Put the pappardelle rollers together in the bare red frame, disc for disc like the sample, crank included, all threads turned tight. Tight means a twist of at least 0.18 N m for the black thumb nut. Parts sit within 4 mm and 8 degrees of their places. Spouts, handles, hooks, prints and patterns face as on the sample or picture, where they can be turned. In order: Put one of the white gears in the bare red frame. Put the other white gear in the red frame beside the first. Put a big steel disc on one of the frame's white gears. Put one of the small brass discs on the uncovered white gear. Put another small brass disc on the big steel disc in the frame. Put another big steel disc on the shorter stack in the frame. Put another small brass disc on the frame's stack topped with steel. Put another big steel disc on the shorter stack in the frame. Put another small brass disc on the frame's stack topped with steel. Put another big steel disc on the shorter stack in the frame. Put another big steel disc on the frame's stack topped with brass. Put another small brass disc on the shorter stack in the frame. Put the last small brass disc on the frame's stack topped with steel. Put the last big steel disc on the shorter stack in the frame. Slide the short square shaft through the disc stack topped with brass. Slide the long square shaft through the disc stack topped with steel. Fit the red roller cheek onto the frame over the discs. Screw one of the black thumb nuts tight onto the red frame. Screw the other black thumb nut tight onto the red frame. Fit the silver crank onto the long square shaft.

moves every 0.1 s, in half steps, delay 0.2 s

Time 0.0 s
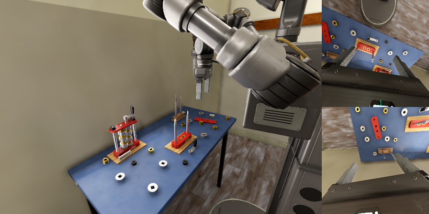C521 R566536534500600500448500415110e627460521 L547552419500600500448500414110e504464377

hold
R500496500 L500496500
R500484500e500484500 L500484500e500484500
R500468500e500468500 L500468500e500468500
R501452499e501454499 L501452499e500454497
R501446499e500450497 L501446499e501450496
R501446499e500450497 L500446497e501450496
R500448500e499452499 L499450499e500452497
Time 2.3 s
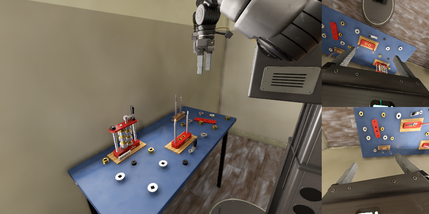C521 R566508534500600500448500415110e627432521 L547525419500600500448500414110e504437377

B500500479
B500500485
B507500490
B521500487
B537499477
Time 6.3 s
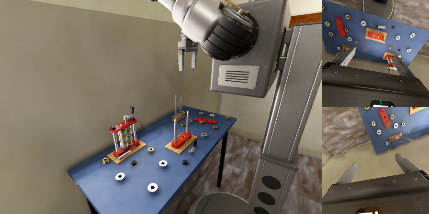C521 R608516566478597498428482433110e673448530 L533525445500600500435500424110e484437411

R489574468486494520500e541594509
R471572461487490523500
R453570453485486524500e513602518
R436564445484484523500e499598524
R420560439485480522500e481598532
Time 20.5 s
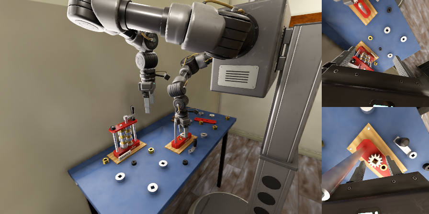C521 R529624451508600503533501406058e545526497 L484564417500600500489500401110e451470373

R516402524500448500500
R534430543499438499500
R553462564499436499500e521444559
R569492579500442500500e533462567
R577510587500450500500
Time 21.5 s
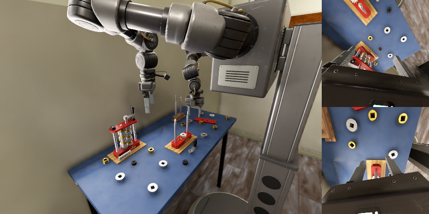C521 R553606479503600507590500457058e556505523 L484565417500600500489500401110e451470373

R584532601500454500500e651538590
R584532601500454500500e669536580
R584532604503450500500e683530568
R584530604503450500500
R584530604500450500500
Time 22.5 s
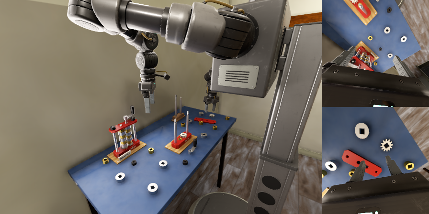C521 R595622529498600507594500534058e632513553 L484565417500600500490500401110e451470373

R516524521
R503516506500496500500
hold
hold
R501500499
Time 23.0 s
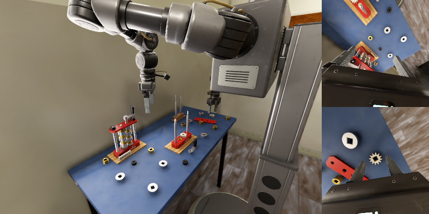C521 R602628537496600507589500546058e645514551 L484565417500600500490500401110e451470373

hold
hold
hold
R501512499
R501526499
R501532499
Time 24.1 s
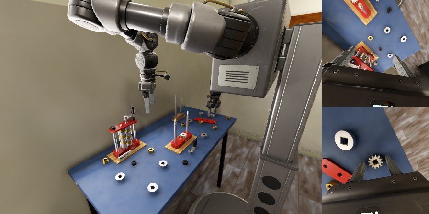C521 R602636536496600507589500546058e642519550 L484564417500600500489500401110e451470373

hold
R500500500500500500471 L500500500500500500460
L500500500500500500460
L500500500500500500460
L500500500500500500466
hold
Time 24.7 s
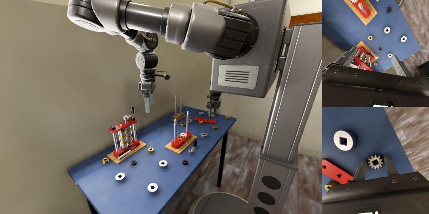C521 R602636536496600507589500546041e642519550 L484564417500600500489500401087e451470373

hold
R501496499 L500500497500496500500
R500484497 L501508493500484500500
R494468495500496500500 L502518486500468500500
R471456478500488500500 L505538472500442500500
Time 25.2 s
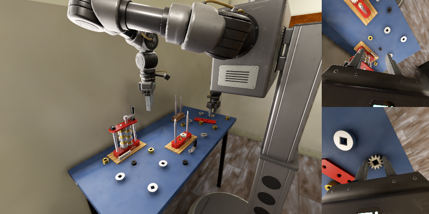C521 R602636536496600507589500546040e642519550 L484565417500600500490500400061e451470373

R445452456500478500500 L509556459500416500500e491542489
R419454434500466500500 L514574453500400500500e488554489
R403456422499458499500e386496508 L521584454500394500500e490568496
R397460419499454499500e367498501 L530590460500394500500e490578505
R397460417500454500500e360496491 L534588466500392500500e496580510
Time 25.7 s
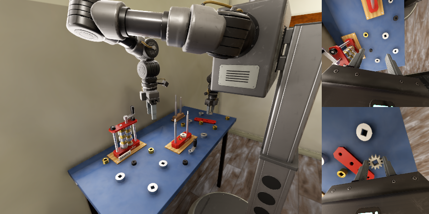C521 R593626529495600507581500558040e636516552 L486575410500600500544500410061e449478371

R397460414500454500500 L532584475500390500500e499578513
R399460415500454500500 L525578482500388500500e500570508
R399460415500454500500 L517572485500386500500
R396460415500454500500 L511568488501384501500e505576483
R397462414500456500500 L507564490501384501500e509576476
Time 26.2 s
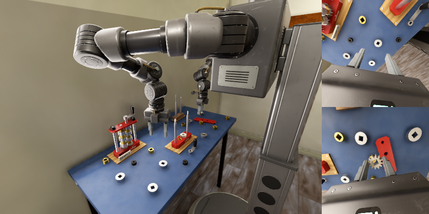C521 R567616508493600504552500585040e601515549 L493597402500600499598500482061e448498373

R397464414500456500500 L505564491500384500500e508564477
R400466411500456500500 L507566490500386500500
R403468411500456500500 L508566491500390500500
R411474411500458500500 L510568493500410500500
R421480409500458500500 L505564494501434501500
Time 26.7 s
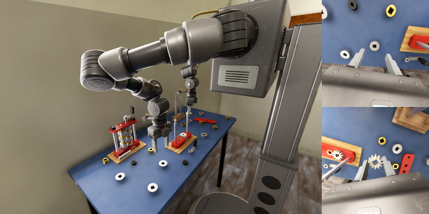C521 R541607487492600502515500599040e570509535 L495614400500600500568500573061e450514369

R434490401499452501500 L504548496501464501500
R449502391499446501500e432502409 L503530497
R473524383499442501500e439514404 L503514500500498500500
R495544388500444500500e454534409
R509564412499456501500e472550427
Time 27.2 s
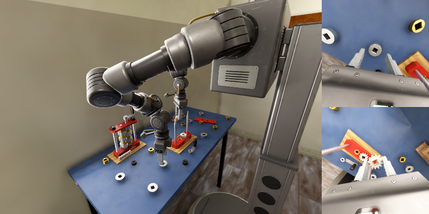C521 R522603462492600498474500597040e549507514 L496628398500600500524500597061e454526365

R513570443500470500500e490554452
R511558474e499544472
R505536491500494500500
R501516501
hold
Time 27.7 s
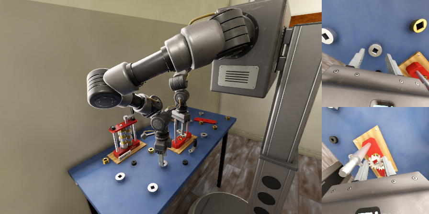C521 R523617443494600496444500583040e543518497 L496628398500600500524500597061e454526365

hold
R500500500
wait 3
R500512500 L499512499
R497526500 L499526499500498500500
R499532501 L499534499
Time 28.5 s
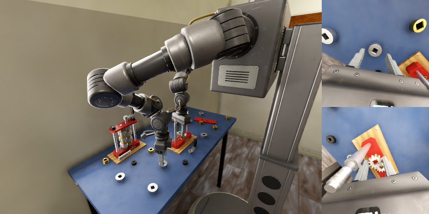C521 R523619443494600496444500583040e543519497 L496628398500600500524500597061e454526365

R499530501e513532501 L497532500
R503524503e516534507 L500524500
R503516503e513528504 L501514501
R501508501499502501500
R500504500
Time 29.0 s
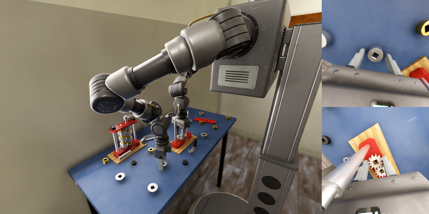C521 R522626443494600496443500582040e545526496 L496635398500600500523500597061e455531364

hold
hold
R500502500500500500512 L501500499500500500471
hold
L500500500
hold
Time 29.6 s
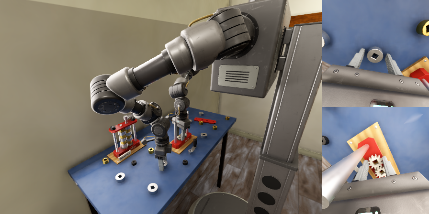C521 R523627444493600495444500583040e546528497 L496636398500600500523500597060e456531364

R500496500
R501480499 L500500500
R503462497500502500500 L500498500
R518440487500518500500 L500484500
R535426475500540500500 L506464503500496500500e490476510
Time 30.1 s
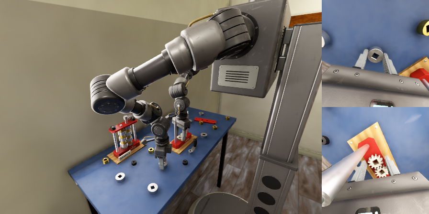C521 R523626444493600495444500583052e546527497 L496636398500600500523500597042e456531364

R563438471501562499500 L525440518500482500500e491472538
R586462479503578497500e485484481 L551424537500468500500e497474576
R603488507501582496500e494490495 L574420550500454500500e509480616
R607502538500578494500e502486516 L587420557500444500500e524478646
R608516563498570493500e520504543 L594422558499438499500e542470666
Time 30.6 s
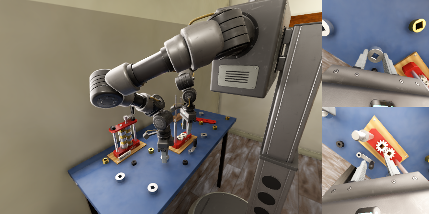C521 R534612438492600498479500598052e544522496 L500626401500600500512500599042e454527371

R606522578498566493500e539518564 L592424562499436499500e562444685
R600524583498566493500 L584436571497438500500e573436673
R596524588498566493500 L572450584499442501500e573442641
R592526589497568494500 L554470595500444500500e561462593
R589528592498570496500e622536613 L530488600500440500500e541470564
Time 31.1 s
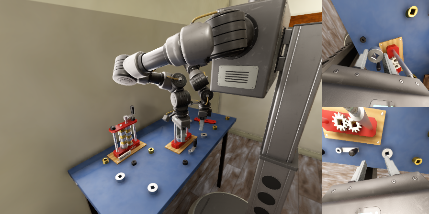C521 R559615453497600501540500592052e550524508 L522607416500600500462500592042e465516411

R589530595500570497500e643534613 L498512595501430499500e518484525
R586530592499566499500 L474532580501426499500e498506496
R573532577500554500500e661526583 L462548552501436499500
R557532556500540500500e642526554 L465554525500454500500
R533528532501522499500e591522526 L478544509501474501500
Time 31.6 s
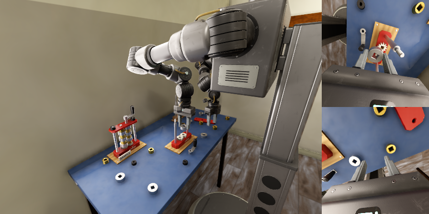C521 R582622476500600500585500553052e581531535 L527607439500600500419500558042e474511425

R512520514500510500500e543510507 L492528500
R501512501500502500500e511506500 L499512499
Re501504499
hold
hold
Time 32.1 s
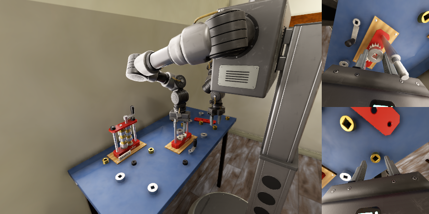C521 R590628484500600500593500536052e602535542 L522616443500600500408500539042e473518421

hold
hold
R500512500500496500496 L500512500
R500526500500494500500 L501524501
R501532499 L503532503
R500530500500498500500 L503528503
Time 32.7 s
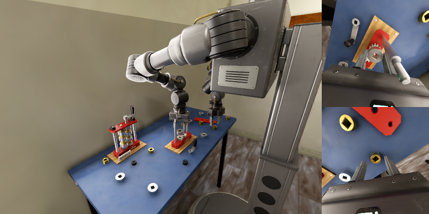C521 R590630484500600500593500537052e602536541 L522617443500600500408500539042e473518421

R500522500 L501522501
R501514499 L501514501
L503508500
L500504500
R500500500
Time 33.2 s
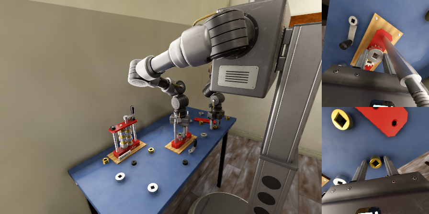C521 R590636484500600500592500539048e605540540 L523623444500600500408500539042e475524420

hold
L500500500500500500500
hold
hold
R500500500500500500471 L500502500500500500512
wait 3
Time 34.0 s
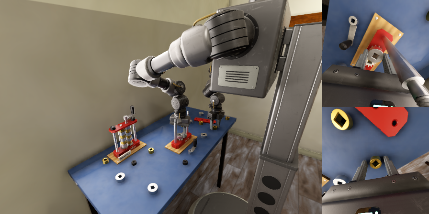C521 R590636484500600500592500539044e606540540 L523624443500600500408500539046e475524420

hold
hold
R500490500 L500494500
R500476500 L500484500
R487458488501506501500 L496472502
R467444468501518501500 L492462503
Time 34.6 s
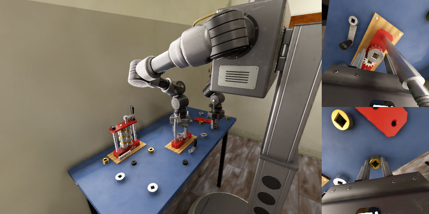C521 R590634484500600500592500539030e605539541 L523623444500600500408500539054e475523421

R445436448500530500500e372474461 L479458513500498500500
R426432433499542499500e344464438 L457462528500496500500
R417434425500548497500e324440419 L434472534
R416432420501552499500e325422403 L419480533
R417434422501552499500e347408400 L414492518500504500500
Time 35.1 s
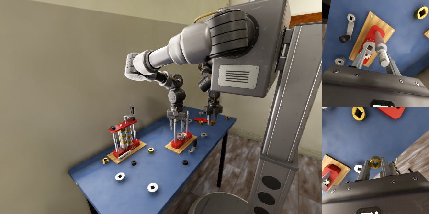C521 R579621473499600499599501517030e584534534 L517614447500600500407500538054e472517420

R416438420500552500500e386418406 L415504494500512500500e463478457
R412448425500550500500e416430420 L423514468500520500500
R407460432500546500500e433432423 L428524448500526500500
R404476442500546500500e450446439 L434534433500530500500
R401490453499548501500e469470451 L438536425501532499500
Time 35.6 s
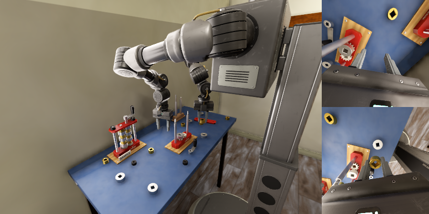C521 R554605453500600501595500470030e546511507 L495615445500600499413500549054e462511408

R404506473499558501500 L444536425501530499500
R414526501499570501500 L449534432501528501500e474520423
R434542520499568501500 L459534447500522503500e483528434
R458552529499556501500e522554518 L474530467500514500500
R479550525500536500500e520552514 L485524483500508500500
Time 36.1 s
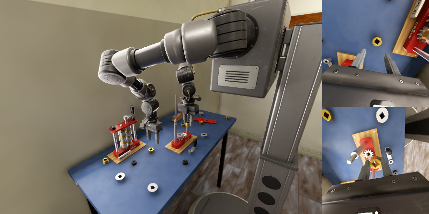C521 R534607448500600500572500430030e542509500 L482623429500600500426500567054e455513393

R495536514 L493518493
R499518504501504501500 L499510499
R501506501
hold
hold
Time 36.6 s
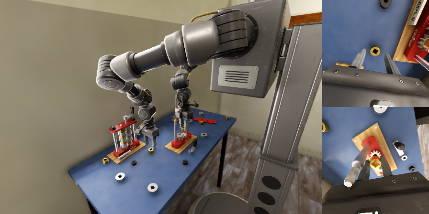C521 R529616451500600500555500417030e545519502 L479628426500600500430500571054e454517387

L501500501
hold
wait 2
R499512499 L500514500500500500495
R499526499 L500526500
R499532499 L500534500
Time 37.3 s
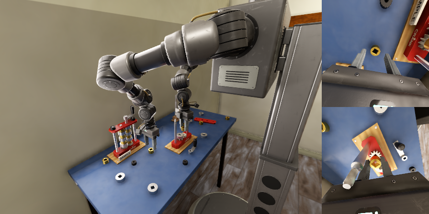C521 R530616451500600500555500417030e546519502 L479628426500600500429500571054e455518387

R499528499 L500530500
R499522499 L501522499
R499516499 L501514499
R499508499
R501504499
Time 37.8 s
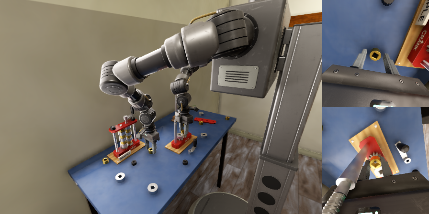C521 R529623451500600500555500417030e547524501 L479635426500600500429500571049e456523388

hold
hold
hold
R500500500500500500531 L500500500500500500471
hold
hold
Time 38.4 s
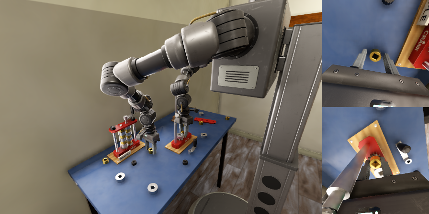C521 R529624451500600500555500417030e547525501 L479636426500600500429500571049e457523388

hold
hold
hold
R500492500 L501492501
R500476500 L501478501
